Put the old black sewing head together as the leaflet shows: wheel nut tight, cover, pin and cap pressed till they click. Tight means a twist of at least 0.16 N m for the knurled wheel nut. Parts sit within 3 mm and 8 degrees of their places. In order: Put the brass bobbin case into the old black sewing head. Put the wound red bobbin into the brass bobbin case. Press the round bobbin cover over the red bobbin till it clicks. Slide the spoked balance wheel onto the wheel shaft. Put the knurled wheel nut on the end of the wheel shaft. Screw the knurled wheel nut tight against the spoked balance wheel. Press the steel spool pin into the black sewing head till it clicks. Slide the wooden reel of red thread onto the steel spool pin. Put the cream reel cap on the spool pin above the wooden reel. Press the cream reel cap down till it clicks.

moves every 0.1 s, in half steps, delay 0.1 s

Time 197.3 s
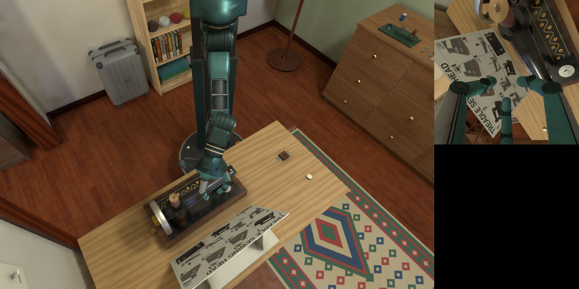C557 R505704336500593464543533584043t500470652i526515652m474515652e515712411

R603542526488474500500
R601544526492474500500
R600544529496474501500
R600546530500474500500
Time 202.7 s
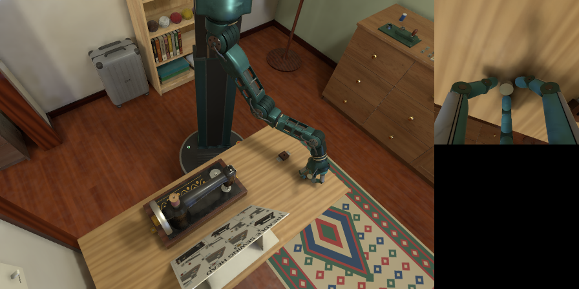C557 R620776386501600499445501583037t500473652i524514652m477513652e557713436

Rt500504500
Rt500504500i497498500m503498500
Rt500504500i497498500m503498500
Rt500504500m503498500
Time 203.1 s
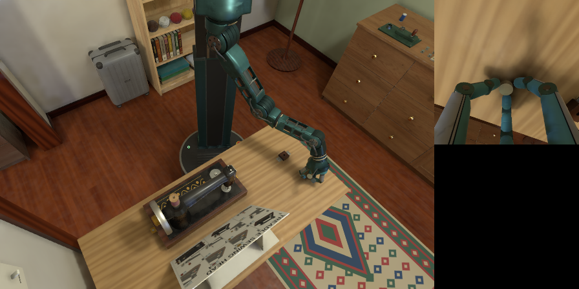C557 R620776386501600499445501583028t500479652i520512652m481511652e557713436

Rt500504500i497498500m503498500
Rt500504500i497498500m503498500
Rt500499500i497498500m499500500
Rt500502499i498499499m502499499
Rt500505497i494497497m507496497
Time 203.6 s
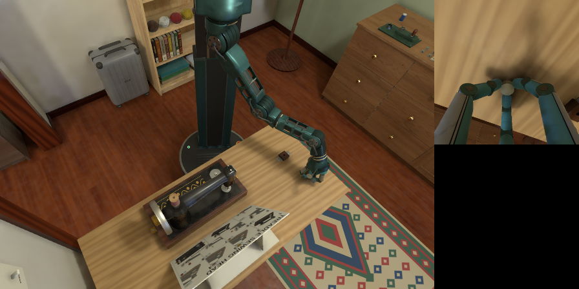C557 R620776386501600499445501583024t500480653i518510652m482510652e557713436

Rt500509496i491495495m511494495
R503502495i491495495
R501488496i491495496
R498472492500502500500
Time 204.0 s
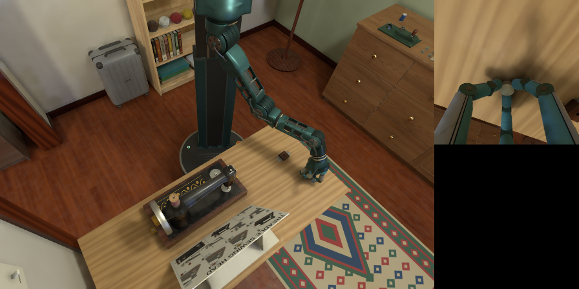C557 R620776386500600500445501583021t500482652i517510651m483510652e556714436

R485462485497506496500
R466460474494510493500
R448456464489514488500
R436452456486518482500
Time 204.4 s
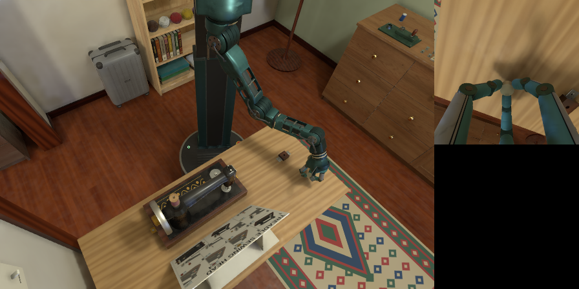C557 R615767382504600496449505586021t500482652i517510651m483510652e550718437

R425450452481522479500
R419448451479524480500
R417450452478524480500
R415450452478524480500
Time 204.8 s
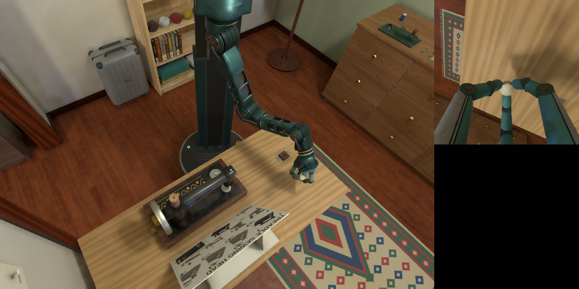C557 R599756373517597481465524591021t500482652i517510651m483510652e537726441

R415452452480524484500
R415454454483524487500
R415454454488526492500
R415454454495526495500
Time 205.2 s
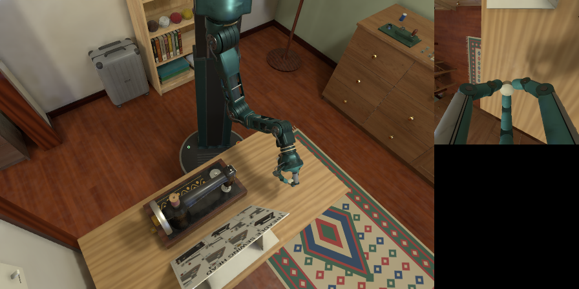C557 R581745363524591465485539591021t500482652i517510651m483510652e529729444

R413454455497526496500
R412454457500524498500
R412454459500524500500
R412454459502526500500
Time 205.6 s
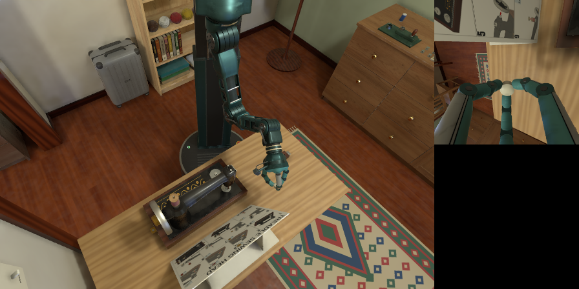C557 R562734354519589460503541591021t500482652i517510651m483510652e526728438

R412456459502526500500
R412456461500526500500
R413456463500526500500
R412456467500526500500
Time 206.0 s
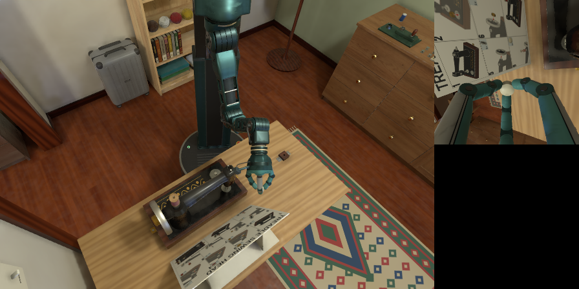C557 R543724346513590457520540589021t500482652i517510651m483510652e523725430

R412456467502526502500
R414456471506526501500
R415456473513526502500
R413454475519524502500
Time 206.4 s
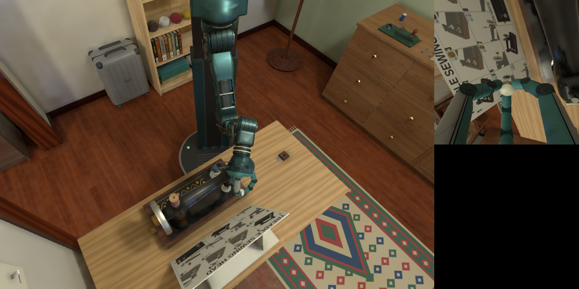C557 R522715339506591459537537585021t500482652i517510651m483510652e520718419

R413456475525524501500
R409458474527524501500
R401460473529524500500
R399462476530524498500
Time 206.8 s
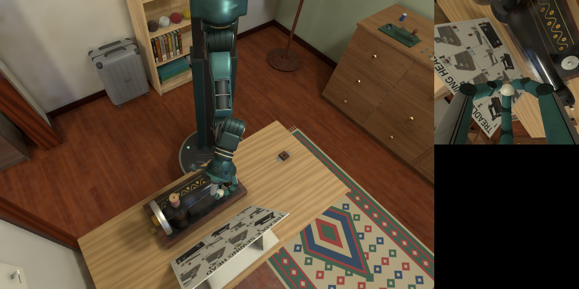C557 R503706334499597475551522583021t500482652i517510651m483510652e512704403

R399464478528524496500
R403466483524522497500
R410470490518520498500
R420474496514518499500
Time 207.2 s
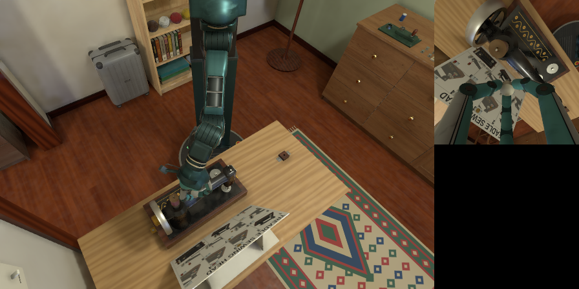C557 R481698331500600494565504576021t500482652i517510651m484510652e501687393

R434484497508516498500
R451490498504512499500
R475496499
hold
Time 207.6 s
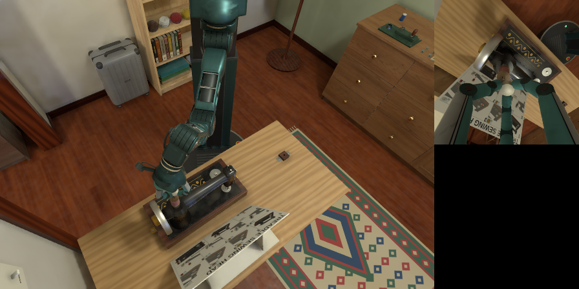C557 R468695330501600500572499569021t500482652i517510651m484510652e494681391

hold
hold
hold
R502502502
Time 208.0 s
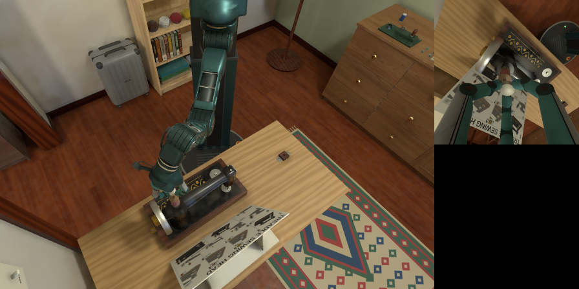C557 R468694330501600500572500569021t500482652i517510651m484510652e494681391

hold
hold
R504502501
hold
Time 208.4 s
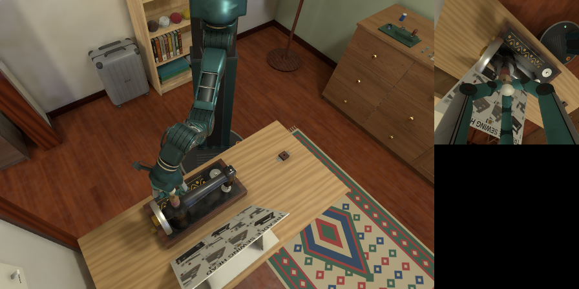C557 R468694331501600500572500569021t500482652i517510651m484510652e494681391

R504502501
hold
Rm509493495
hold
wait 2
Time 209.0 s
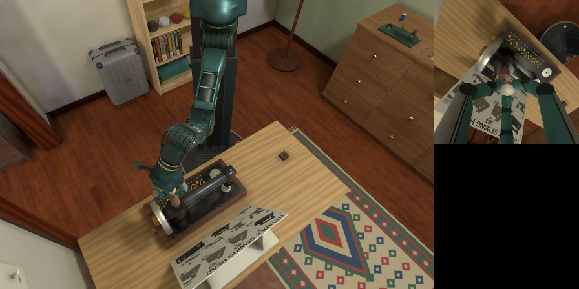C557 R468694331501600500572500569021t500482652i517510651m484509651e494681391

R503516493498494502500
R504530489498486502500
R504534491
R504526497498496502500
